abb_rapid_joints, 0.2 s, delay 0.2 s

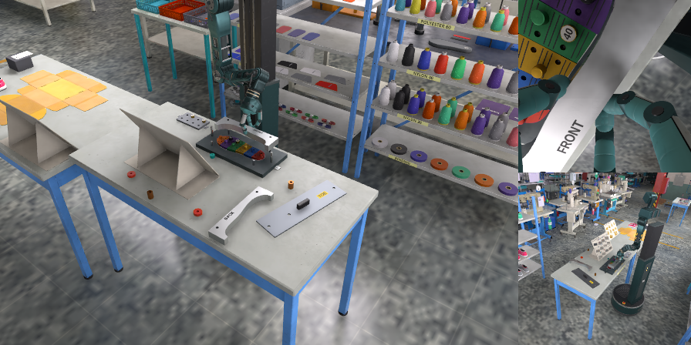R joints -102 -6 118 -40 -102 -111, 91 278 99, 0 0 -100, -94 -35 0, 21, tips 0 -45 153, 5 3 150, -5 3 151. Torso joints 821. Base. Camera 966 1780 1204, -41 -67 -62, -85 53 -1
MoveAbsJ [-101.9,-5.6,118.0,-40.1,-101.5,-111.0], vmax, fine, tool0;
g_MoveTo 21.1;
Set_thumb [0.0,-45.1,152.6];
Set_index [5.0,2.9,150.0];
Set_middle [-5.0,2.9,150.7];
Set_torso [821.5];
Set_base [0.0,0.0,0.0];

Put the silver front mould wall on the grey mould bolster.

MoveAbsJ [-102.4,-5.5,116.8,-40.6,-101.2,-110.0], vmax, fine, tool0;
g_MoveTo 41.2;
Set_thumb [0.0,5.6,127.8];
Set_index [-34.4,-20.2,100.8];
Set_middle [35.5,-20.5,99.4];
Set_base [-0.1,0.0,0.0];
